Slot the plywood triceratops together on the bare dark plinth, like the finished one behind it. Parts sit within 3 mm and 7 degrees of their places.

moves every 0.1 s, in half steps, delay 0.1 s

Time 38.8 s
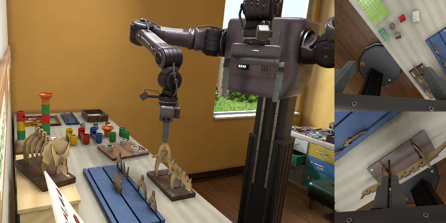C512 R506580503500600500498500600003e474484563 L552526430500600500403500525110e626433437

R538502504501462498500
R530510504501464498500
R524518504500464500500
R515526504500468500500
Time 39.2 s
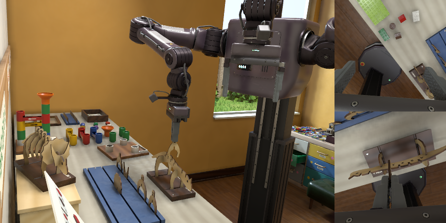C512 R513582504501600500470500595003e474484559 L552526430500600500403500525110e626433437

R510530503500476500500
R504530501500486500500
R502526501
R502518501
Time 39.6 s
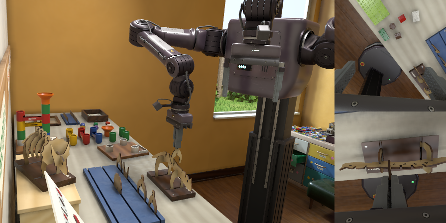C512 R514588504501600501455500589003e474488556 L552526430500600500403500525110e626433437

hold
hold
hold
R500502500499502502500
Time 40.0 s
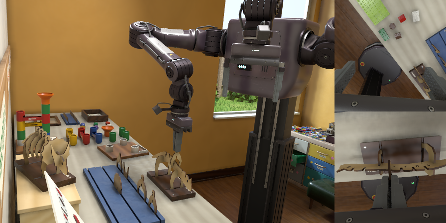C512 R515590504501600500455500589003e474488556 L552526430500600500403500525110e626433437

R498506499
R498510499
R500512500
R502514501
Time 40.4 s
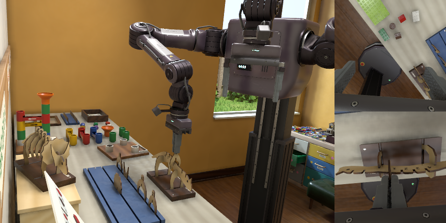C512 R514592504500600500456500590003e474490555 L552526430500600500403500525110e626433437

R502514501
R502514501
R501512502
R501512502
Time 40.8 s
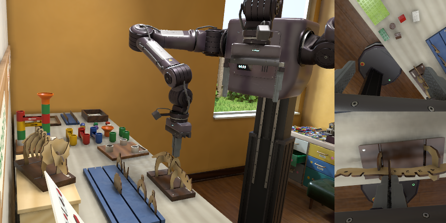C512 R514595504500600500456500590003e474491555 L552526430500600500403500525110e626433437

R502512501
R502510501
R502506501
hold
